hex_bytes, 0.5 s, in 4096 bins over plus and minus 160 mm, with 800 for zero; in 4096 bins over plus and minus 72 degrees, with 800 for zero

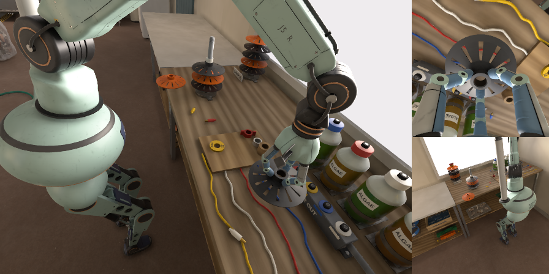R 239 403 320, 1 100 -1, -27 1 96, 32, tips 0 -24 146, 21 12 146, -21 12 146. Base. Camera 1324, 7 67 74, 99 -10 0

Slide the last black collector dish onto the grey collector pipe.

81DE7756D800800800DFE800800800800800800800800800800800800
